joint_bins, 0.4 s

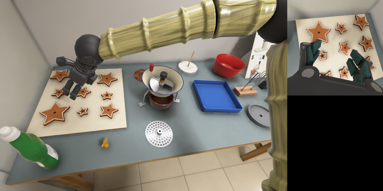R joints 132 22 56 103 113 42 25, 770 80 134, 36 35 -87, 70 -71 0, 86. Torso joints 542. Base. Camera 314 38 555, 55 -35 -76, -45 -89 8

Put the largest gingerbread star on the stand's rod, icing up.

107 117 144 115 133 129 93 203 128 128 128 128
